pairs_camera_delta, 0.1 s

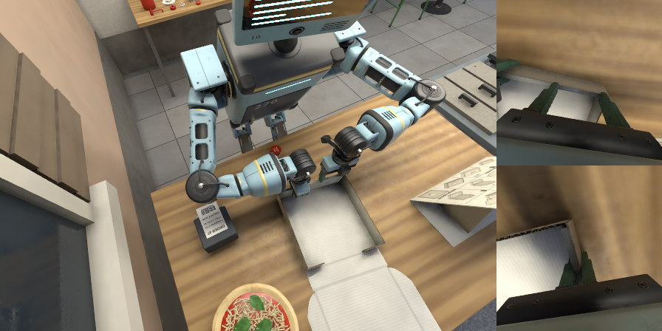R 177 102 879, 5 52 85, -28 -81 51, 10. L 316 39 851, 5 53 85, 96 -27 11, 76. Base. Camera 835, -4 -52 -86

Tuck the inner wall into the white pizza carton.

R: position x=+1 y=-1 z=-2 rotation rx=-0.1 ry=+0.2 rz=-0.2 grip=-1 | L: position x=+2 y=+11 z=+17 rotation rx=+0.5 ry=-0.5 rz=-0.1 | base forward=+0 left=+0 turn_left=+0.0
